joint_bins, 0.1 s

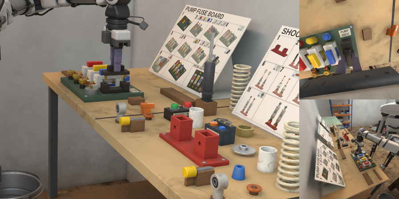R joints -24 96 79 121 80 96 116, 561 -247 870, 0 0 -100, -57 -82 0, 17. Torso joints 526. Base. Camera -728 -1085 1208, 84 46 -28, 50 -87 6

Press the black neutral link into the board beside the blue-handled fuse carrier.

128 128 128 128 128 128 128 1 128 128 128 128
